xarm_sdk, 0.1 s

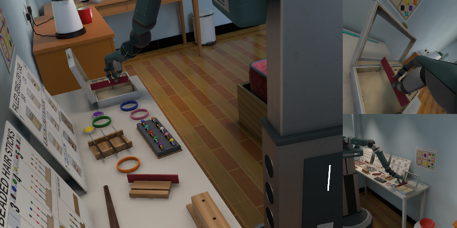R 514 530 76, 14 20 -97, 68 69 24, 0, tips 16 37 124, 21 59 125, 3 45 126. Base. Camera -865 408 615, 88 -5 -47, -13 -98 -14
arm.set_servo_cartesian([513.9, 530.4, 76.1, 166.2, -2.5, 136.0])
arm.set_gripper_position(0)
arm.move_thumb(15.9, 37.4, 123.9)
arm.move_index(21.0, 59.0, 125.4)
arm.move_middle(2.7, 44.8, 125.7)
base.move(0.0, 0.0, 0.0)

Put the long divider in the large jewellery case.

arm.set_servo_cartesian([518.6, 520.1, 65.0, 165.4, -1.7, 135.7])
arm.move_thumb(13.5, 51.8, 118.7)
arm.move_index(21.1, 56.2, 124.6)
arm.move_middle(5.6, 36.5, 120.4)
